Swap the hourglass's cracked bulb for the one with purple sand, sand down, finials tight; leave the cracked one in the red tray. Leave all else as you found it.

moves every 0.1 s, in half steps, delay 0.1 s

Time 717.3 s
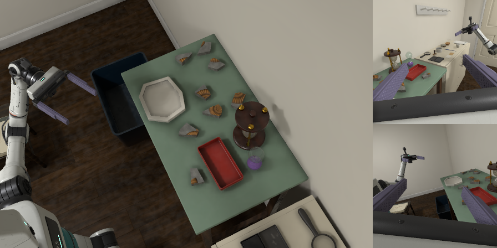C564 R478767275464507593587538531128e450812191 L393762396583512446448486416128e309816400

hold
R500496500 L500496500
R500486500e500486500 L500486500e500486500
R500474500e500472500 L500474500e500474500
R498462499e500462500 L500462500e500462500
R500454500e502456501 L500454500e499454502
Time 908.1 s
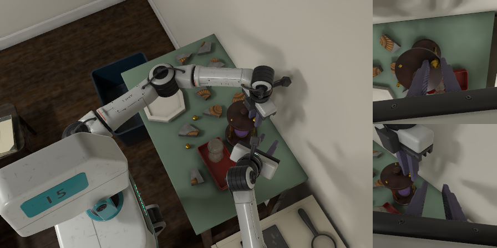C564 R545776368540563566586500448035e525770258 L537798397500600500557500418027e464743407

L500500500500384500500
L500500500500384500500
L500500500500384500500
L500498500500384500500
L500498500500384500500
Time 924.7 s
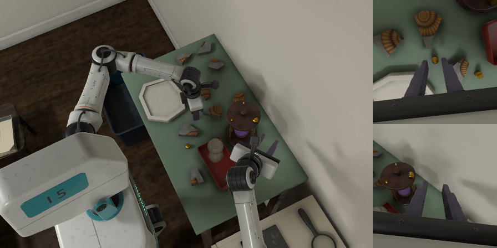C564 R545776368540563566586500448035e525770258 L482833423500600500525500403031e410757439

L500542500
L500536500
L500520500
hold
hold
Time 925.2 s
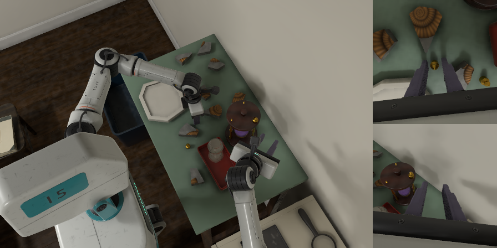C564 R545776368540563566586500448035e525770258 L482842423499600500525500403031e411760438

hold
L500500500500500500468
hold
hold
hold
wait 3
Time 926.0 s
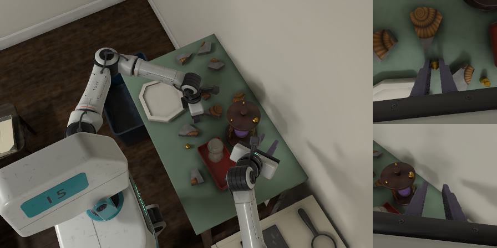C564 R545777368540563566586500448035e525770258 L482842423499600500525500403018e410760438

hold
L500482500500488500500
L501452498500468500500e495480502
L510422495500448500500e506470502
L527402489500432500500
L542396483500424500500
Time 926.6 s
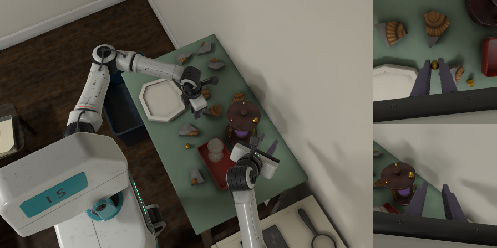C564 R544777368540563566586500448035e525770258 L484829422500600500553500415018e410757439

L547396481499422502500
L550398478499422502500
L554398479500424500500
L558404480500424500500
L566414483500422500500
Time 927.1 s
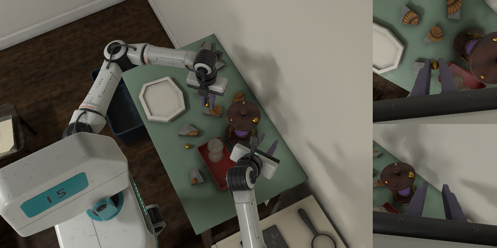C564 R545777368540563566586500448035e525770258 L498800417500600499596500473018e424748436

L581436487502420501500e578456460
L600466493502422501500e589466447
L607488498503424499500
L604504501503426499500
L578518502503434497500
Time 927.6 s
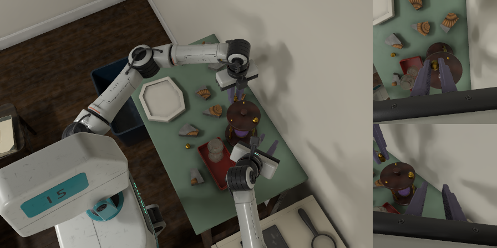C564 R545777368540563566586500448035e525770258 L523789413499600499589501545018e448739422

L540536502503450497500
L512538502501470496500
L503520503
L499504502500498500500
hold
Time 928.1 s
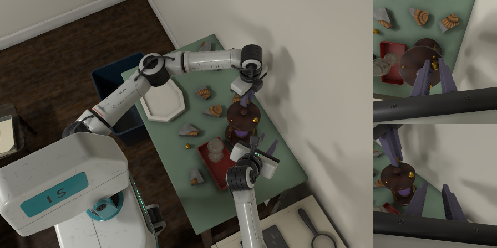C564 R545776368540563566586500448035e525770258 L531795414500600500570500572018e456741415

hold
L495502507500486500500
L490502509500470500500
L490506509500470500500
L491508507500476500500
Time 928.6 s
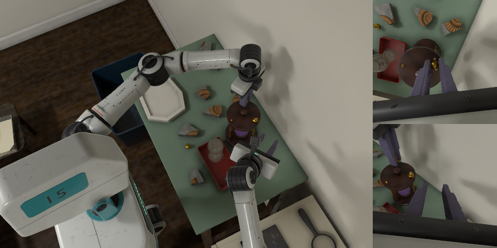C564 R545777368540563566586500448035e525770258 L529795415500600500559500581018e456741416

L494508504
L499508502
L499508502
L500510500
L500510500500498500500
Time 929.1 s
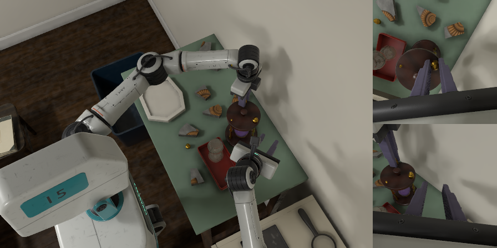C564 R545777368540563566586500448035e525770258 L529798416500600500553500585018e454742418

L500508500
L500506500
hold
hold
L500506500500550500500
L500506500500600500500
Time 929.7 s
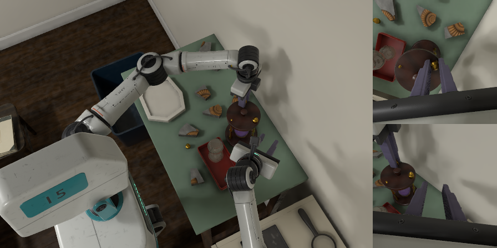C564 R544776368540563566586500448035e525770258 L529798416500600500556500583018e454743418

L500506500500616500500
L499506497500618500500
L499506497500618500500
L499506497499618502500
L499506497499618502500
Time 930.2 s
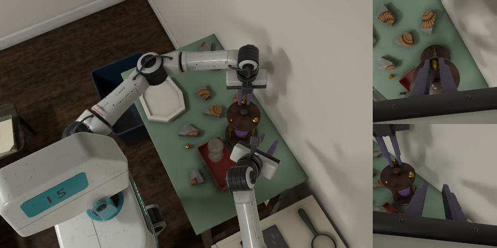C564 R545777368540563566586500448035e525770258 L529798416500600500597500477018e454743418

L496506499500618500500
L496506499499620502500
L496506499499620502500
L497506497499618502500
L496506499499618502500
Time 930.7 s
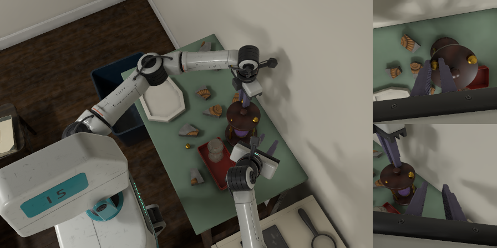C564 R545777368540563566586500448035e525770258 L529798416500600500532500405018e454743418

L496506499499618502500
L496506499499618502500
L497506501499618502500
L497506501500618500500
L497506501502618501500
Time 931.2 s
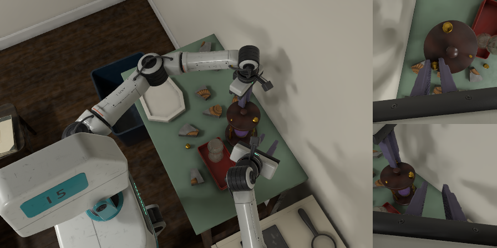C564 R545776368540563567586500448035e525770258 L529799416500600500429500429018e455743417

L497506501502618501500
L497506501502618501500
L499506502500618500500
L499506502500618500500
L499506502502618501500
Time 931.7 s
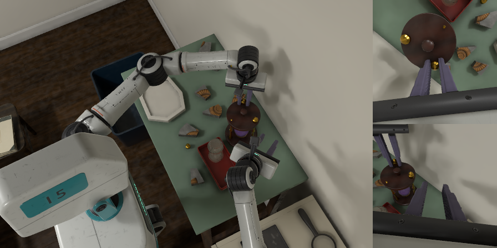C564 R544776368540563567586500448035e525770258 L528799416500600500405500533018e454743418

L499506502502618501500
L501506503500610500500
L502506501500568500500
L502506501502524501500
hold
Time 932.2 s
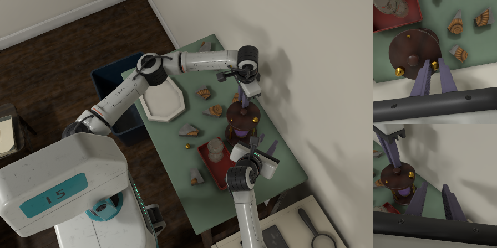C564 R544776368540563566586500448035e525770258 L528799416500600500463500593018e454743418

hold
L502500501500500500500
hold
hold
hold
L500500500
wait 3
L500500500500500500510
L500500500500500500509
hold
hold
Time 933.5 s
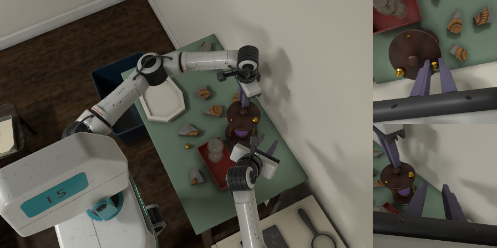C564 R545776368540563566586500448035e525770258 L528799416500600500463500593018e454743418

hold
hold
hold
L500502500500470500500
L500504500500422500500
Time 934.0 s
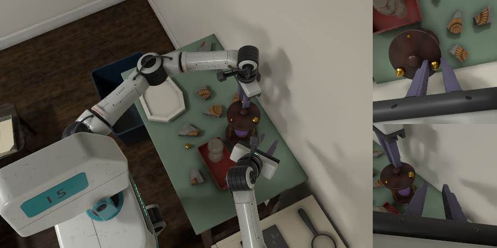C564 R545776368540563566586500448035e525770258 L528799416500600500460500592027e454743418

L500504500500392500500
L500502500500384500500
L500500500500384500500
L500500500500384500500
L500500500500384500500
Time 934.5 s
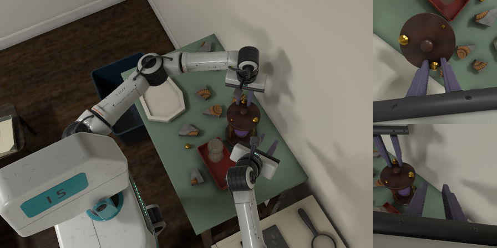C564 R545776368540563566586500448035e525770258 L528799416500600500401500514027e454744418

L500498500500384500500
L500498500500384500500
L500500500500384500500
L500500500501384498500
L500500500501384498500
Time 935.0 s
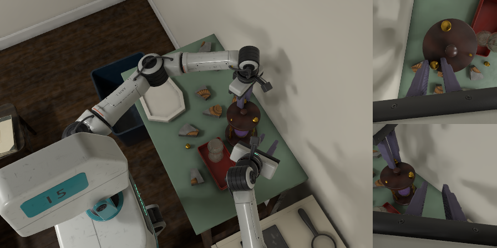C564 R545776368540563566586500448035e525770258 L528799416499600500444500417027e455744417

L500498500500384500500
L500498500500382500500
L503500499500382500500
L500500500500384500500
L500500500500384500500
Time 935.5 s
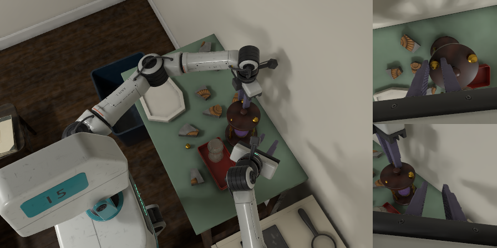C564 R545776368540563566586500448035e525770258 L529799416500600500550500414027e455744417

L500500500500384500500
L500500500500384500500
L500498500500384500500
L500498500500384500500
L500500500500384500500
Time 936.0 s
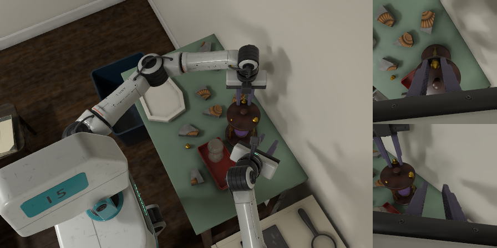C564 R545776368540563566586500448035e525770258 L529798416500600500598500518027e454744418

L500500500500384500500
L500500500500384500500
L500500500500414500500
L500500500500462500500
hold
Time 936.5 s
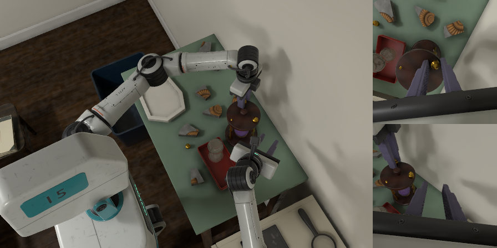C564 R545777368540563566586500448035e525770258 L529798416501600500554500584027e454745418

hold
L500500500499502502473
hold
L500500500500500500500
hold
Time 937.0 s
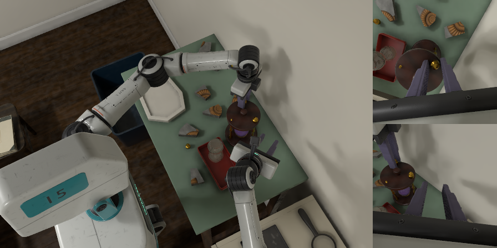C564 R545777368540563566586500448035e525770258 L529799416500600500553500585027e455745417

hold
hold
L498500499500512500500
L498500499500554500500
L498500499500596500500
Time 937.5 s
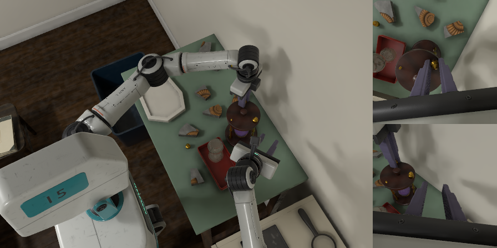C564 R545777368540563566586500448035e525770258 L529798416500600500567500574018e454745418

L498500499500614500500
L498500499500618500500
L500500500500618500500
L501500498500618500500
L501500498500618500500
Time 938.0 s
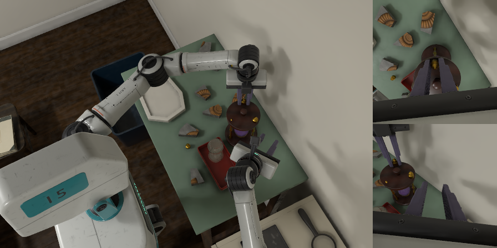C564 R545777368540563566586500448035e525770258 L529799416500600500596500473018e455744418

L501500498500616500500
L499500497500616500500
L498500499500618500500
L500500500500618500500
L500500500500616500500
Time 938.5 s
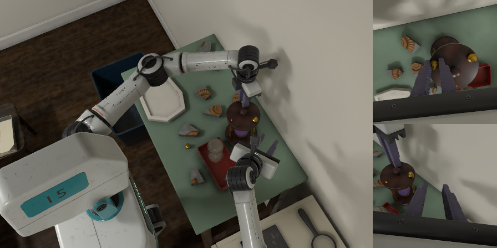C564 R545777368540563566586500448035e525770258 L528799416500600500528500404018e454744418

L501500498500616500500
L501500498499616502500
L501500498500616500500
L501500498500616500500
L501500498500618500500
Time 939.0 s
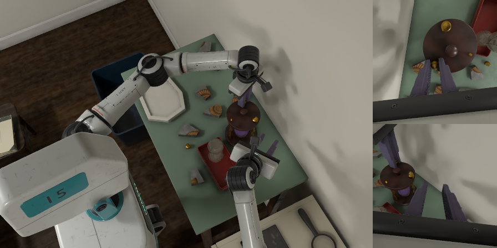C564 R545777368540563566586500448035e525770258 L528799416500600500427500432018e455744418

L501500498500618500500
L501500498500616500500
L500500500499616502500
L500500500499616502500
L499500497500616500500
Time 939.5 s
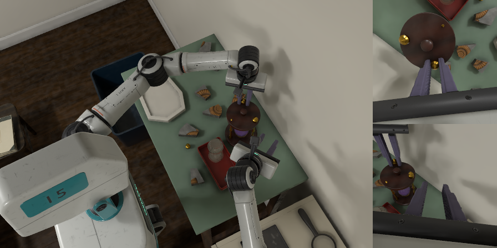C564 R545777368540563566586500448035e525770258 L529799416500600500407500536018e455744418

L499500497500618500500
L501500498500606500500
L501502498500562500500
L501500498500520500500
hold
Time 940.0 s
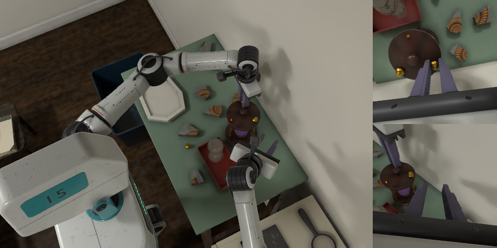C564 R545776368540563566586500448035e525770258 L529799416500600500465500594018e454744418

hold
L498500499500498500510
L498500499500498500509
hold
L501500498
L500500500500488500500
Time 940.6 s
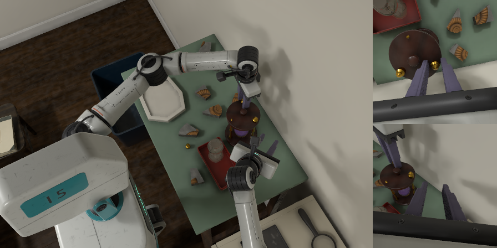C564 R545776368540563566586500448035e525770258 L528799416500600500464500593028e454744418

L500500500500446500500
L499500502500404500500
L500500500500386500500
L500500500500384500500
L500500500500384500500
